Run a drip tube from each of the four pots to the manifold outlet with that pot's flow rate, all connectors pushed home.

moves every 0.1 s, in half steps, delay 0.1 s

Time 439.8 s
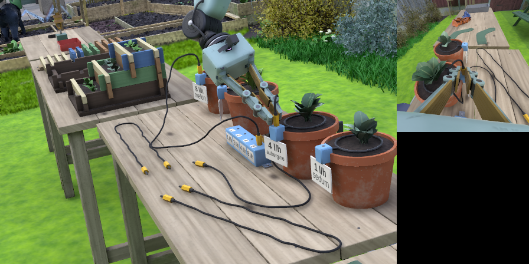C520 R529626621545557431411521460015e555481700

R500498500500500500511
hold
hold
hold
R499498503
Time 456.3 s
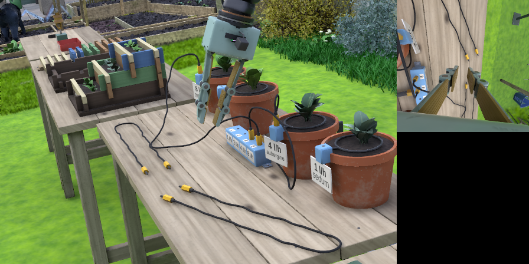C520 R490625626464593494409464478030e585456676

R473520472529480504500
R471522472530480506500
R471522472530480506500
R473522472532482505500
R473524472532482505500
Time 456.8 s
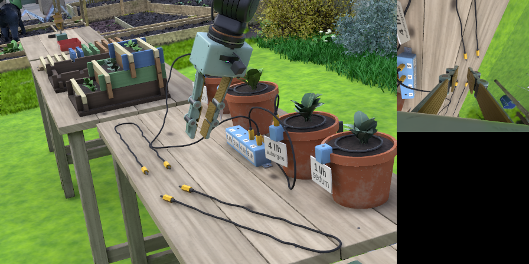C520 R482631619463592512416473452030e582470662

R475526471532482507500
R475528471532484507500
R475532466532484507500
R480542467532484507500
R491558476532486505500
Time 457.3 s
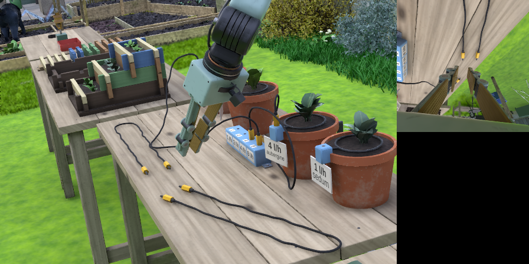C520 R475639611458585533426489434030e580491646

R502568489527490503500
R504564499516494503500
R502546506508498504500
R499522504
R500508500
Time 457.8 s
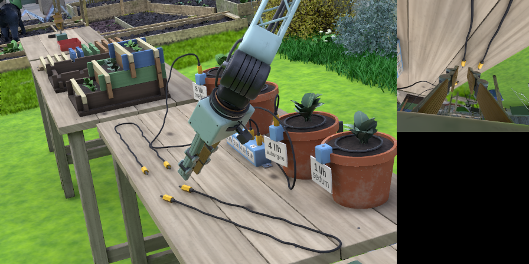C520 R475653609455578545430501429030e579513636

hold
hold
R497512503
R494522506
R489536510
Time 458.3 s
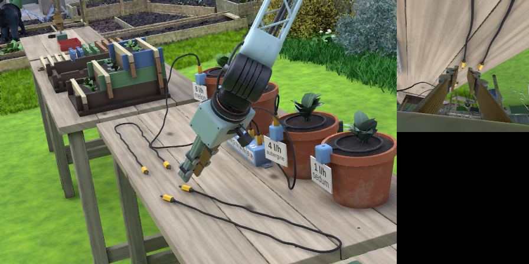C520 R475655609455578544430500429030e579514636

R489540510
R492536507
R495526504
R499514503
R499508503
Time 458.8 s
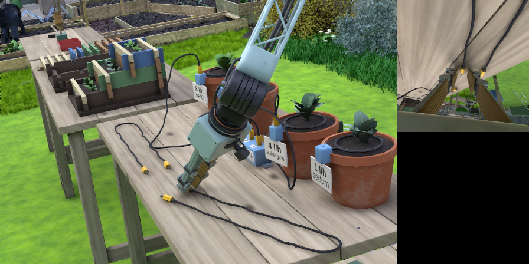C520 R473664611455578544430500429030e576521636

R500502500
hold
R500502500500498500470
hold
hold
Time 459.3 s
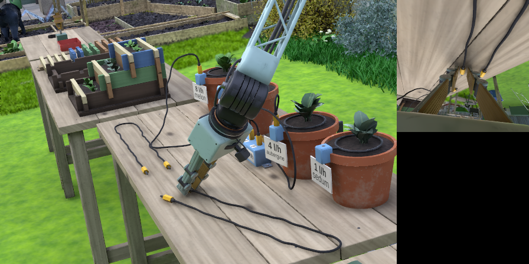C520 R473664611454577544431500428022e576521636

R500500500
hold
hold
R500482500
R500462500498500501500
R502438499494502502500
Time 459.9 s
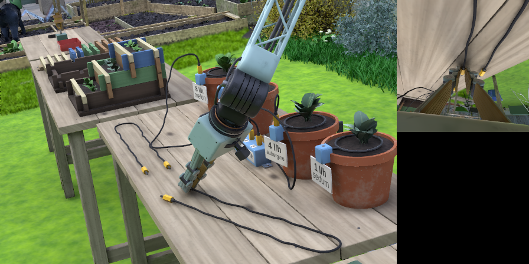C520 R473662611454577544431499428014e576520636

R504422499489502504500
R509412497481502505500
R515410495472500506500
R519418495467502503500
R525426493465502502500
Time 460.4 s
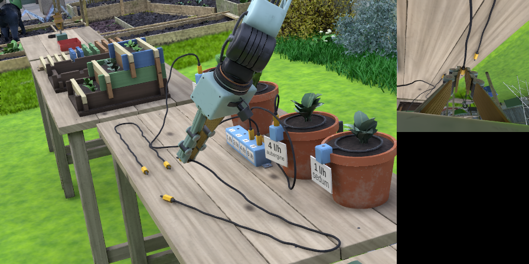C520 R476640610448580530432482429014e582495642

R530432489464502500500
R536436487463502498500
R541442485464504496500
R548448485464504494500
R553454483463502492500
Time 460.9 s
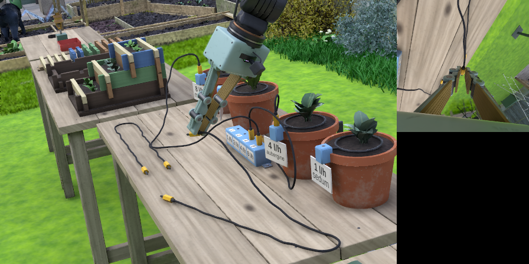C520 R485622607447585503431458441014e590467656

R557458481464502490500
R558466479465502487500
R563470479465502485500
R563476481464502483500
R565480481466502483500
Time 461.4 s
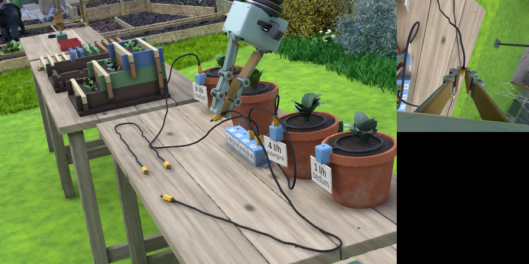C520 R501611601453585476425447459014e598449667

R566488482465502481500
R568490482467502480500
R568492482468502477500
R575498483470502475500
R565494479470500475500
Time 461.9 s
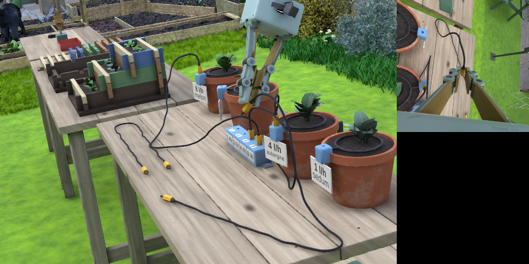C520 R518605595465581453416451478014e601441676

R563496479471500472500
R562498477473500472500
R560496478473500472500
R558500479474500469500
R558502479476498468500
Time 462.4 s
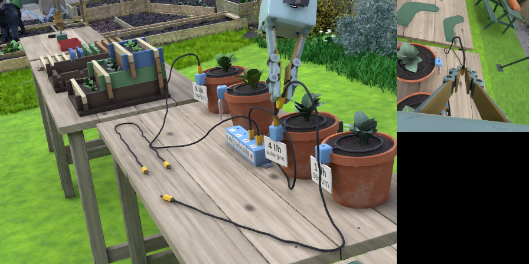C520 R535604590482573435406468491014e600440680

R559512476478498468500
R561522476480498467500
R551542475483498470500
R537560478489496474500
R519564482494496483500
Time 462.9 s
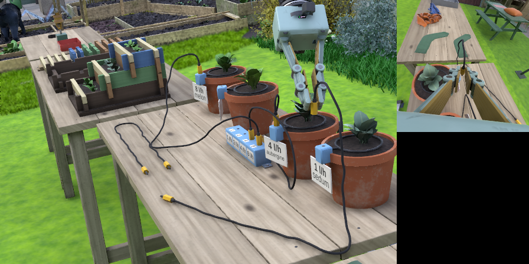C520 R551610584500564423400494495014e593447678

R506552487498496490500
R500530494
R499512496
hold
hold
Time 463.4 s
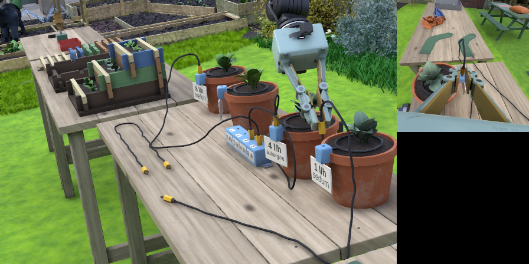C520 R552619581506563422400500492014e585457673

hold
R500506494
R500510489
R498514490
R499514496
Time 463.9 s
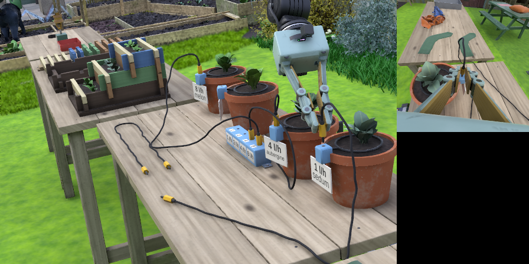C520 R552620580506563423400500492014e585458672

R500514500
R502514499
R500516500
R500518500
R500522500
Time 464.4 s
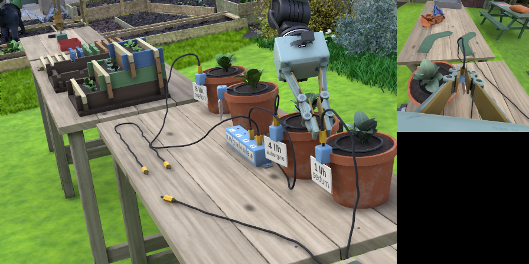C520 R552624580506563422400500492014e583461670

R500522500
R500524500
R499526498
R499520498
hold
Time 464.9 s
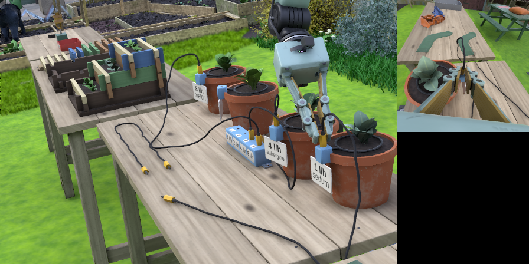C520 R552626580506561421400500492014e581464670

hold
hold
R499508498
R500500500
R500498500
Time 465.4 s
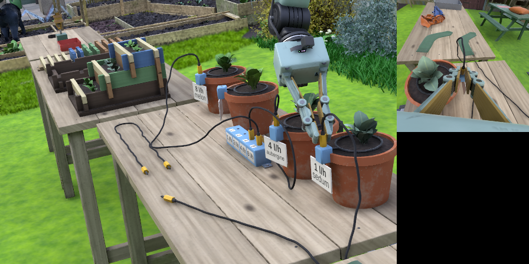C520 R552626579506562422400500492015e581464670

R500498500
hold
hold
R500498500500500500511
hold
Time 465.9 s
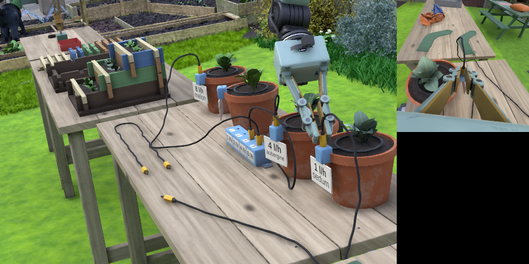C520 R552626579506563423400500492014e583463670

hold
hold
hold
hold
R498494507
R497484520500502500500
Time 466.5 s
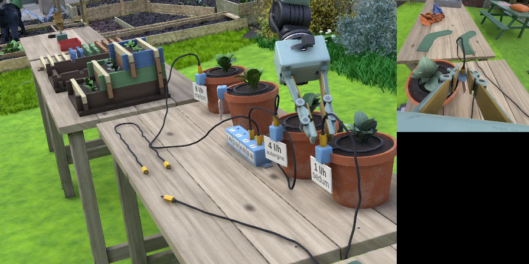C520 R552626580506563422400500493026e583463670

R484474533501506502500
R464468541503506508500
R445476535507504514500
R435488521513500523500
R435498509519498529500
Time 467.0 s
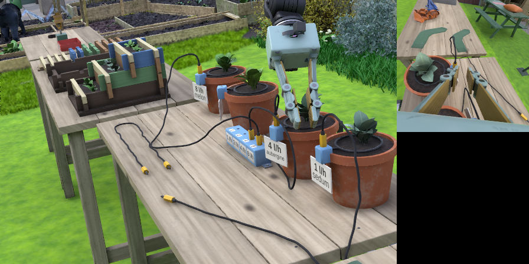C520 R543619588498565424400492496026e584456677

R442500504522496532500
R448498504524496532504
R450500503524496530500
R450502503525496529500
R448502504527496528500
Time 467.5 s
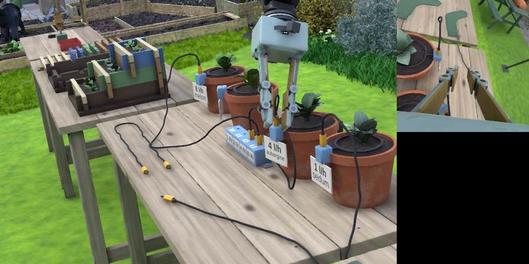C520 R528619590483576437406468486030e589452676

R448500502527496528500
R448500502529494528500
R446500503529494528500
R443500502530496525500
R442502500532496523500
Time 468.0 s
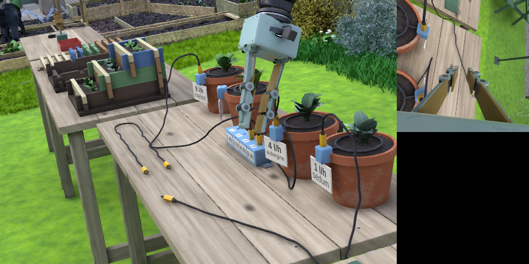C520 R515620592468584456417452470030e593451670

R441500500532496523500
R436500500533494522500
R434498499535494519500
R435500498536496517500
R435506498536498517500
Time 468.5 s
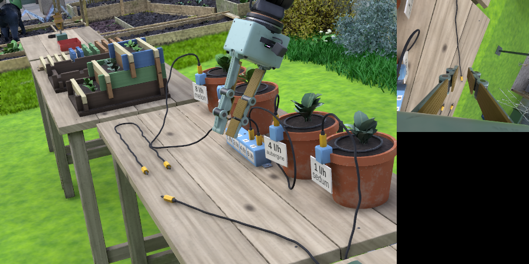C520 R499621593455587478429451450030e594456662

R434510499536498517500
R435514502537498514500
R435516502536498512500
R437524502538498510500
R439532503539498507500
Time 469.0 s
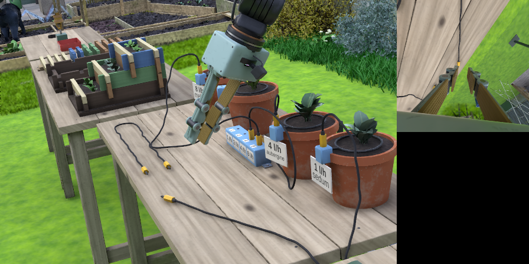C520 R482625594448586505435464433030e590471651

R441540502538500505500
R448550504535500502500
R459558504534500500500
R467564503532502499500
R475574503525502499500
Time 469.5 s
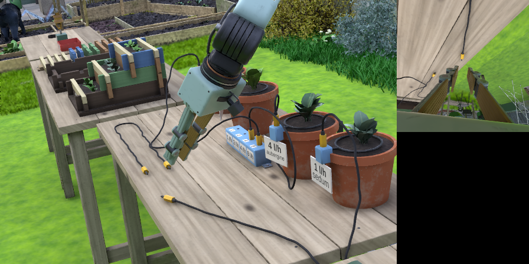C520 R469637596451581532434490425030e582501639

R481580505519500499500
R487566505511500500500
R492544503
R499520503
hold
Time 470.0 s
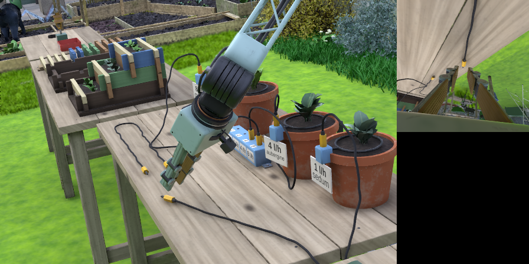C520 R465653597454578543433501426030e577529633

hold
hold
R494510502
R491522505
R488536509
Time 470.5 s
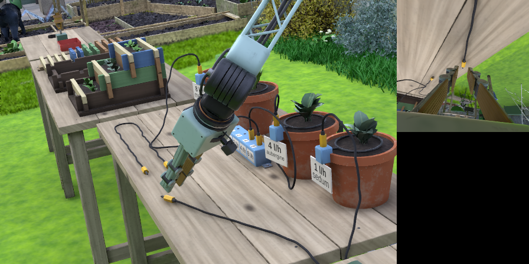C520 R464655597453578542433500425030e577529633

R488540509
R491538505
R494526502
R498514501
hold
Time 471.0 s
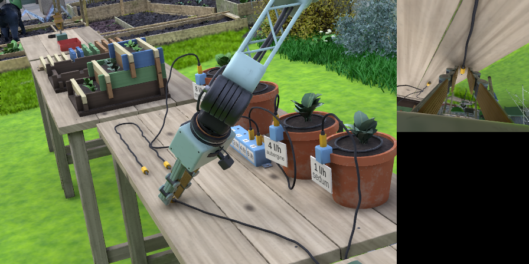C520 R462663599453578542433500426030e575537633

R501502502
R500500500
hold
R500500500500500500470
hold
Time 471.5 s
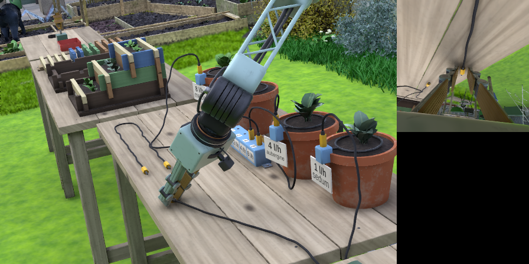C520 R462664599453578542433500425030e575537633

hold
hold
hold
hold
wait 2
R500482500
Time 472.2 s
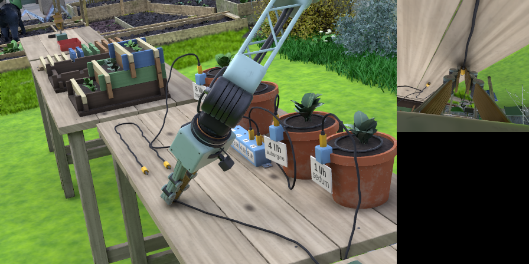C520 R462664599453578542433500425014e575537633

R501462502498500501500
R510438509493504498500
R516430522486510497500
R525436534478516491500
R527452539472520489500
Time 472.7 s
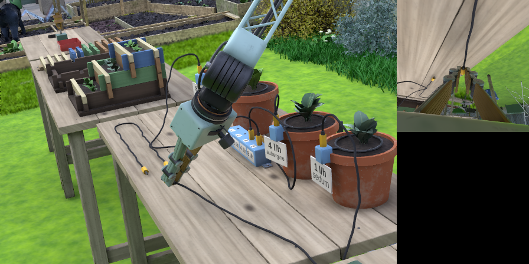C520 R465651602454580538431494428014e576522636

R524468538470524488500
R524476532470524488500
R522478530471524489500
R521480529471526491500
R519480529472526493500
